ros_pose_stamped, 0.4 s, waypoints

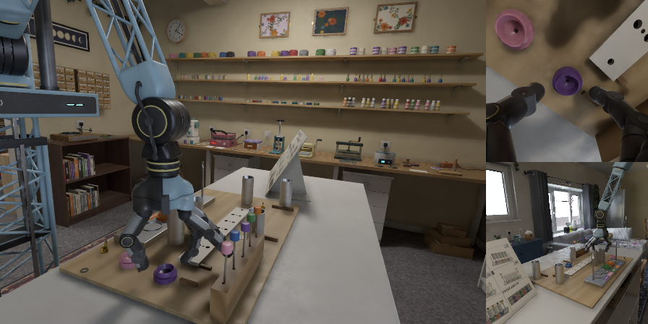R 703 -21 60, 1 0 -100, 72 70 0, 60, tips 0 -43 176, 30 125 157, 0 40 178, -30 124 157. Base. Camera 1043 -390 369, -42 88 -21, 90 44 5
pose: {position: {x: 0.7027, y: -0.0207, z: 0.0601}, orientation: {x: 0.389, y: 0.921, z: 0.001, w: 0.003}}
gripper: {position: 0.0600}
thumb: {thumb_x: 0.0000, thumb_y: -0.0429, thumb_z: 0.1759}
index: {index_x: 0.0303, index_y: 0.1246, index_z: 0.1567}
middle: {middle_x: 0.0000, middle_y: 0.0404, middle_z: 0.1780}
ring: {ring_x: -0.0303, ring_y: 0.1243, ring_z: 0.1569}
base: {forward: 0.0000, left: 0.0000, turn_left: 0.000}

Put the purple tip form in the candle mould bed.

pose: {position: {x: 0.7015, y: -0.0201, z: 0.0353}, orientation: {x: 0.389, y: 0.921, z: 0.001, w: 0.003}}
gripper: {position: 0.0450}
thumb: {thumb_x: 0.0000, thumb_y: -0.0336, thumb_z: 0.1760}
index: {index_x: 0.0303, index_y: 0.1247, index_z: 0.1566}
middle: {middle_x: 0.0000, middle_y: 0.0321, middle_z: 0.1780}
ring: {ring_x: -0.0303, ring_y: 0.1236, ring_z: 0.1576}
base: {forward: 0.0002, left: 0.0000, turn_left: 0.000}
